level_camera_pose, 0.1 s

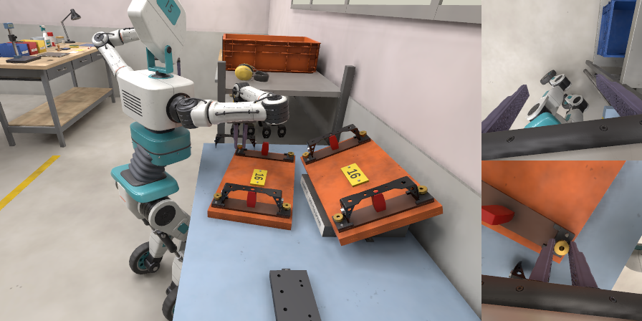R 19 577 1221, 0 100 -1, -98 0 -19, 26. L -390 387 1587, 0 100 0, 98 0 21, 128. Base. Camera 1497, 2 47 88, 100 -4 0
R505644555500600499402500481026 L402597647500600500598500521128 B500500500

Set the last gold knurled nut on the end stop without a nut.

R505644555500600499402500481000
